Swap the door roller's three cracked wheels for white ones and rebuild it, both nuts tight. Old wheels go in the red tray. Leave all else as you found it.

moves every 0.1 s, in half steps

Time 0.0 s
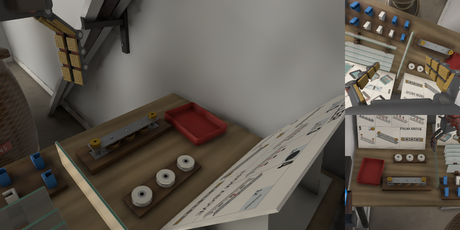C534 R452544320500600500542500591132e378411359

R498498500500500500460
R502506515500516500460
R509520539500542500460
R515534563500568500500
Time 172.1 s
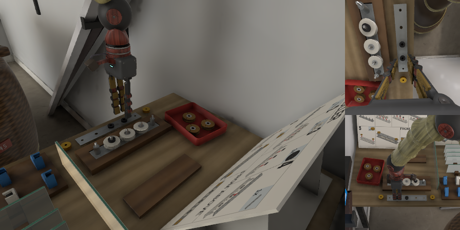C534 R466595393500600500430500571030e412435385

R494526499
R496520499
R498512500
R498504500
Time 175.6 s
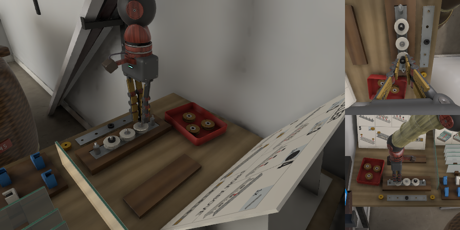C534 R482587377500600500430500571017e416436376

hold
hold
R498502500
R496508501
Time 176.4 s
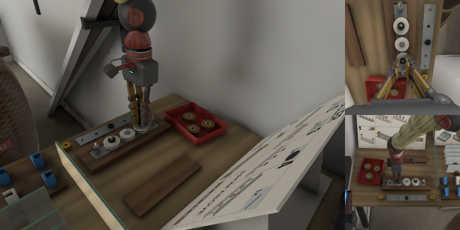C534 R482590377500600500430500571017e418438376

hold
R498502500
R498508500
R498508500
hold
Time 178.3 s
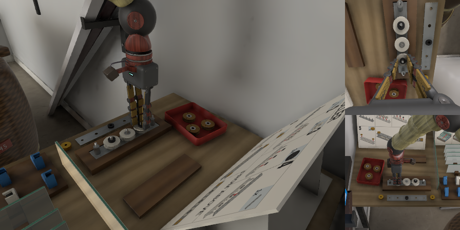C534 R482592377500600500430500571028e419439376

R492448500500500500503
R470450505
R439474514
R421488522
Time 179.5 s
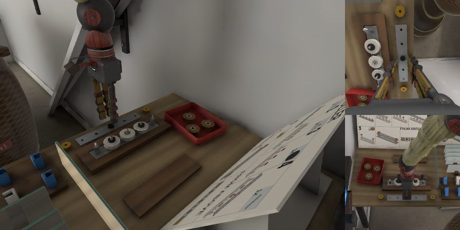C534 R457593384500600500430500571030e407432380

hold
R496510499
R498524500
R498528500
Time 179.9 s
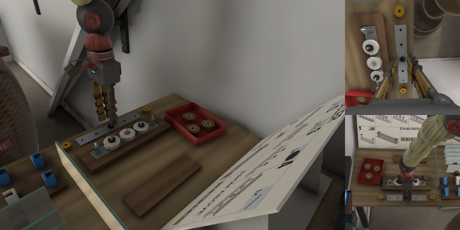C534 R457595384500600500430500571031e409434380

R498520500
R496510501
R496502499
R498498500
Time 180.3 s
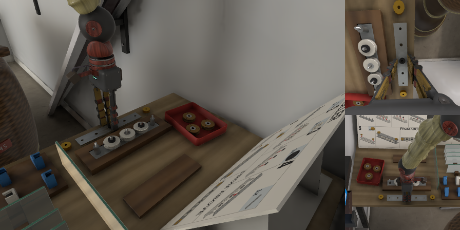C534 R457599384500600500430500571030e411436380

hold
hold
R498498500500498500482
hold
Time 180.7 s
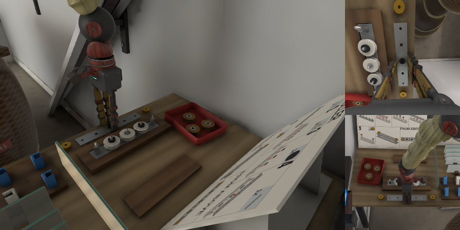C534 R457599384500600500429500570030e411436380

hold
hold
hold
hold
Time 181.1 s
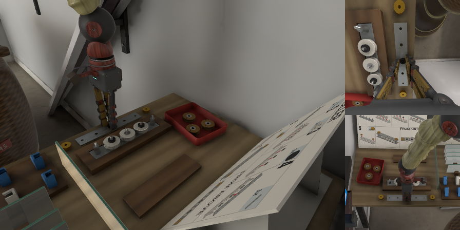C534 R457599384500600500429500570018e411436380

hold
hold
R496496499500502500493
R496498499500502500504
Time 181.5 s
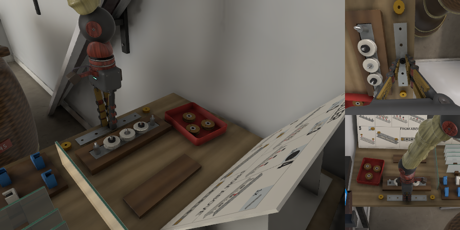C534 R457599384500600500429500571017e411436380

hold
hold
hold
hold
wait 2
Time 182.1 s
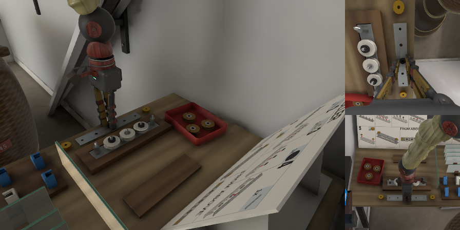C534 R457599384500600500430500571017e411436380

R499480498
R499460498
R498440500
R499436496
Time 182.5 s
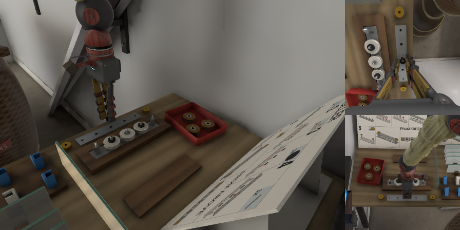C534 R457591384500600500430500571017e406431380

R522446479
R544466455
R563484437
R566496432
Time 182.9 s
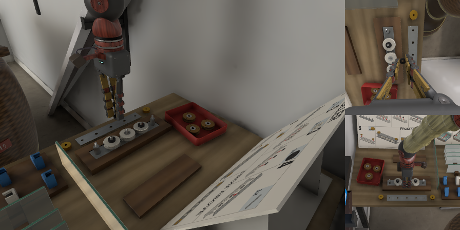C534 R467585374499600501430499571017e406429375

R550506446
R528514468
R510510486
hold
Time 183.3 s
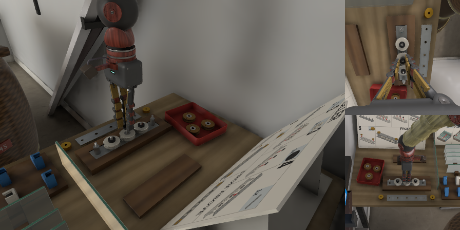C534 R473587368499600500430500571017e412433372

hold
hold
R498504500
R498510500
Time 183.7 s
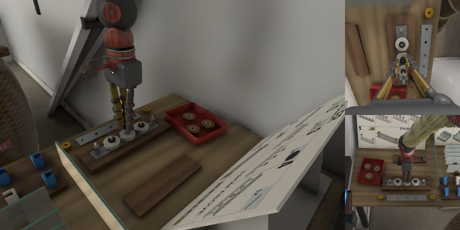C534 R473588368500600500430500571017e412433372

R498512500
R498508500
R498504500
hold
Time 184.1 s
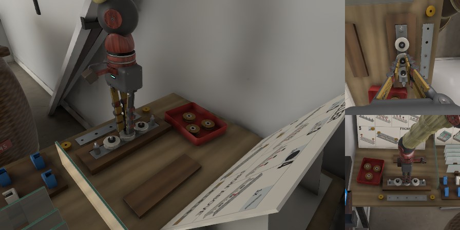C534 R473590368500600500430500571017e413435372

hold
hold
R496502499
R496508499
R498508500
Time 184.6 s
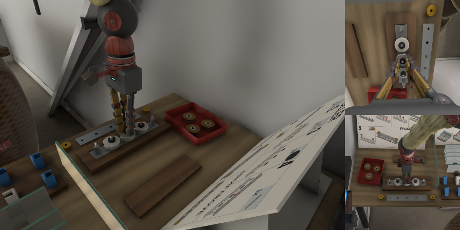C534 R473592368500600500430500571017e414436372

hold
hold
hold
R496498499500500498511
hold
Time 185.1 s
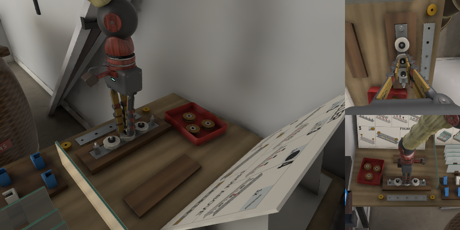C534 R473592368500600500430500571017e414436372

hold
hold
hold
hold
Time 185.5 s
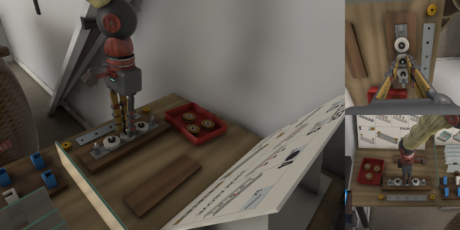C534 R473592368500600500430500571028e414436372

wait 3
R498496500
hold
hold
R498470500
R495448503500500500520
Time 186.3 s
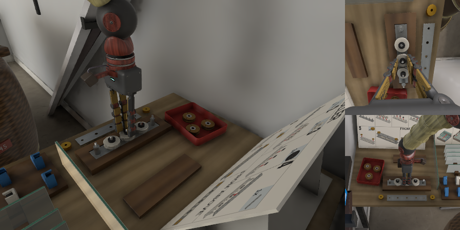C534 R473592368500600500430500571028e413435372

R479452518
R456476537
R444492550
R441500556
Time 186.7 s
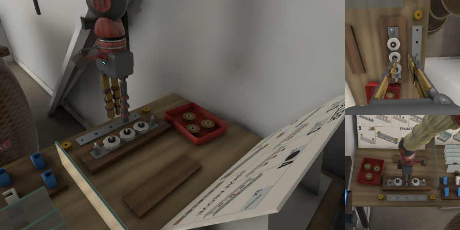C534 R466584375501600500430501571039e406429375

R444522550
R456542539
R472546522
R488536507
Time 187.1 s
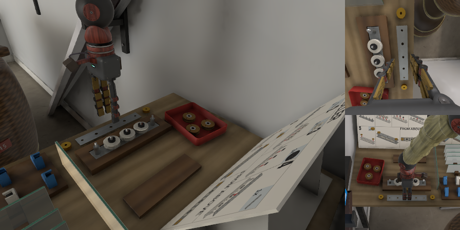C534 R457592384500600499430501571048e406431380

R494518501502498500500
hold
hold
hold
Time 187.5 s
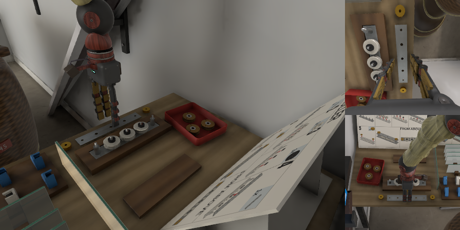C534 R457594384500600500429500570048e408433380

hold
R500510498
R499522498
R496526499
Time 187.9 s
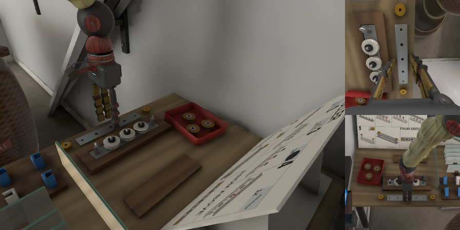C534 R457597384500600500429500570048e410434380

R498520500
R498510500
R498504500
hold
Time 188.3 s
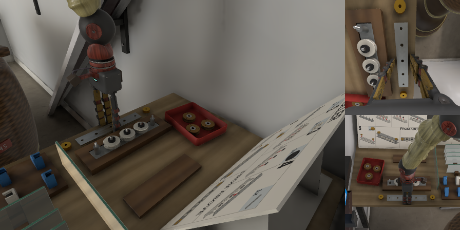C534 R457600384500600500429500570048e412437380

hold
R498496500500500500477
hold
hold
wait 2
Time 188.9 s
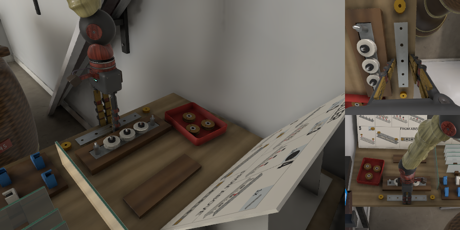C534 R457600384500600500429500570041e412437380

hold
hold
hold
hold
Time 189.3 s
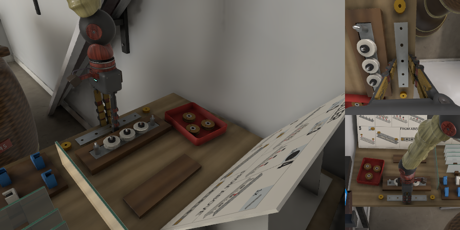C534 R457600384500600500429500570035e412437380

hold
hold
hold
R496476499
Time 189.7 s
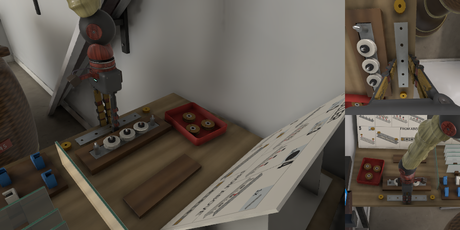C534 R457600384500600500429500570035e412437380

R496454499
R498432500
R501426496
R522440479
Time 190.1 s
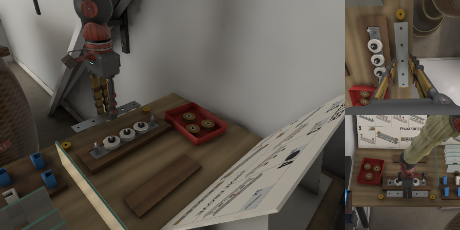C534 R457589384500600500429500570035e404429380

R543464457
R560484439
R564494433
R550502446
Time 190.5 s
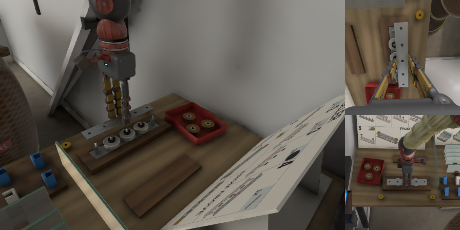C534 R470585371499600501429499571035e408430374

R531508466
R510506486
hold
hold
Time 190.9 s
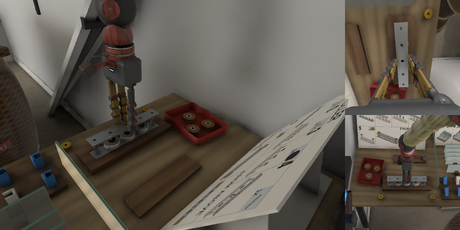C534 R473586368500600500429500570035e411432372

R498496500
hold
hold
R498502500
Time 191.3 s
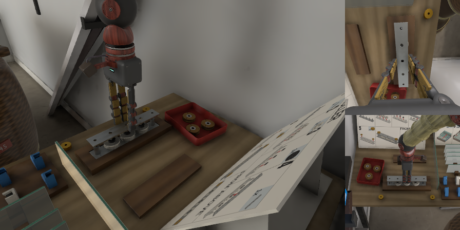C534 R473586368500600500429500570035e411432372

R498506500
R498510500
R498508500
R496504499
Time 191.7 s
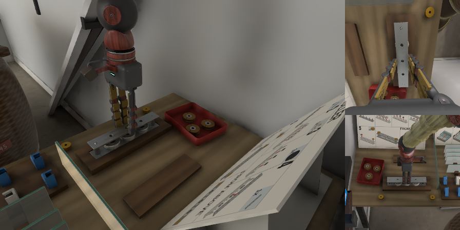C534 R473589368500600500429500570035e412434372

hold
hold
hold
R498502500
R498508500
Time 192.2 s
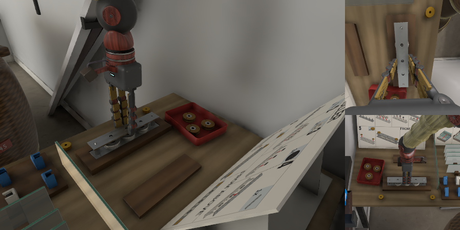C534 R473589368500600500429500570035e413434372

R498506500
hold
hold
R496498499500500500510
hold
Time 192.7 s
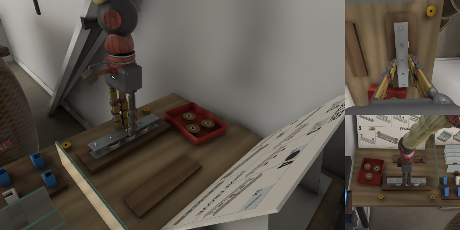C534 R473590368500600500429500570035e414435372

hold
hold
hold
hold
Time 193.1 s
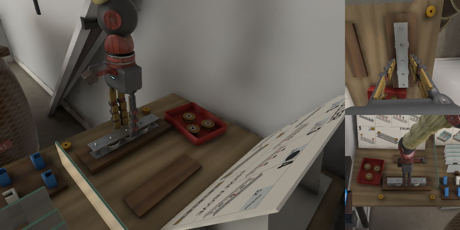C534 R473591368500600500429500570045e414435372

hold
hold
R498476500
R494460499500500498493
R467460492
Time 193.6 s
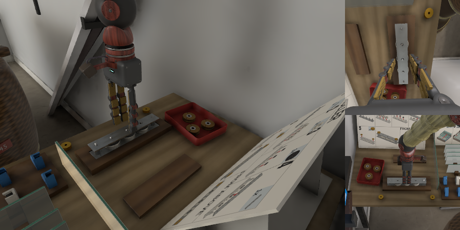C534 R472586368501600500429500570045e411432372

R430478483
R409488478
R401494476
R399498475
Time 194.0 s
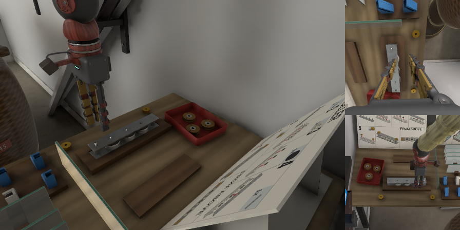C534 R454584364501600500429501570038e400426370

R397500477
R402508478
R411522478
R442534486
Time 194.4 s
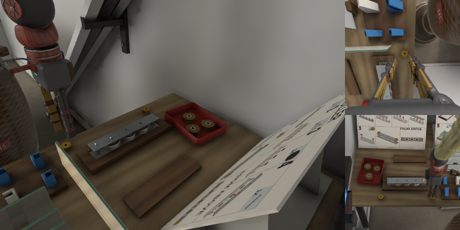C534 R434587359501600500429500571038e391423367

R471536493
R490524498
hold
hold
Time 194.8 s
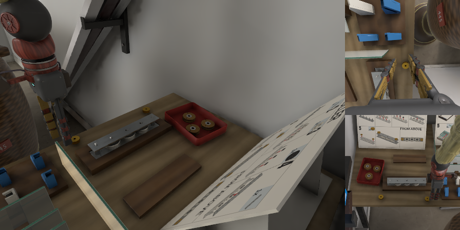C534 R433592359500600500429500570038e394426366

hold
R504496516
R515498530
R517498533
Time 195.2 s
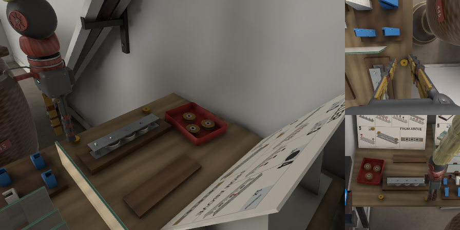C534 R435592363500600500429500570038e394426368

R512498528
R505496514
R499496504
hold
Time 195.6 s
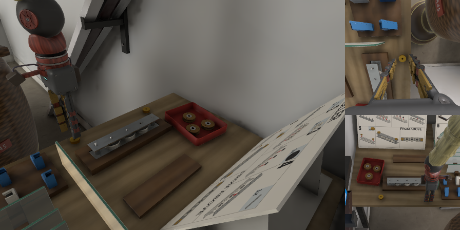C534 R436592366500600500429500570038e395426370

hold
R498516500
R498532500
R498536500
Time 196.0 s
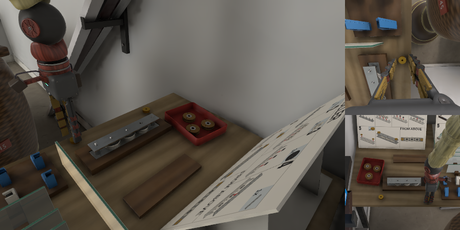C534 R436597366500600500429500570038e399429370

R498528500
R496514499
hold
hold
